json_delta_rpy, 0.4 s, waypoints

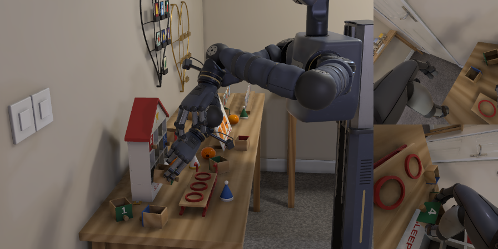R 564 179 91, 64 -18 -75, 27 96 0, 45, tips 14 16 124, 23 76 125, 6 76 125, -10 43 56, -22 42 51. L 501 339 268, 0 0 -100, -70 -71 0, 72, tips 15 -3 124, 24 -90 125, 7 -90 125, -10 -40 66, -21 -39 59. Base. Camera 593 1575 667, -6 -96 -29, -100 7 -4

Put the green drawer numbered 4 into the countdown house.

{"right": {"position": {"x": 21.5, "y": -6.0, "z": -0.6}, "rotation": {"roll": 1.4, "pitch": 4.1, "yaw": 0.0}, "grip": 0.32, "thumb": {"thumb_x": 1.5, "thumb_y": 17.2, "thumb_z": -2.9}, "index": {"index_x": -0.7, "index_y": -9.2, "index_z": -1.3}, "middle": {"middle_x": -0.3, "middle_y": -9.3, "middle_z": -2.2}, "ring": {"ring_x": -0.1, "ring_y": 0.2, "ring_z": -0.1}, "little": {"little_x": 0.4, "little_y": 0.0, "little_z": -0.1}}, "left": {"position": {"x": 0.1, "y": 0.1, "z": 0.2}, "thumb": {"thumb_x": 0.1, "thumb_y": 0.3, "thumb_z": 0.0}, "index": {"index_x": -0.1, "index_y": 0.0, "index_z": 0.0}, "middle": {"middle_x": 0.0, "middle_y": -0.2, "middle_z": 0.0}, "ring": {"ring_x": -0.1, "ring_y": 0.1, "ring_z": -0.2}, "little": {"little_x": 0.3, "little_y": -0.1, "little_z": 0.1}}, "base": {"forward": -0.1, "left": 0.0, "turn_left": 0.0}}
